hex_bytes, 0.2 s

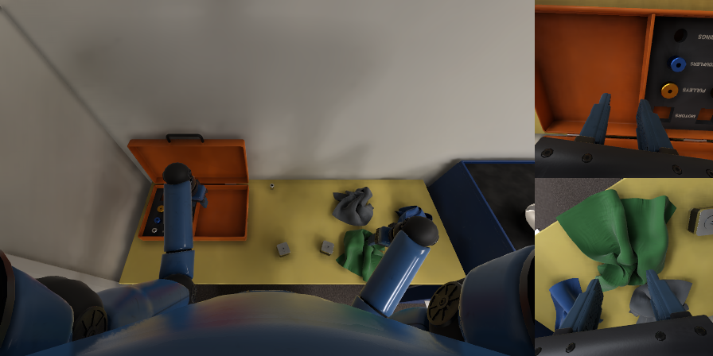R 387 755 217, 4 99 14, -96 0 29, 58. L -261 769 379, 2 100 8, -99 1 15, 36. Base. Head 0 57. Camera 887, 0 84 54, 100 0 0

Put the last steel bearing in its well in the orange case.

80080080080080080060C7536337F98067B68649E0800800800800800
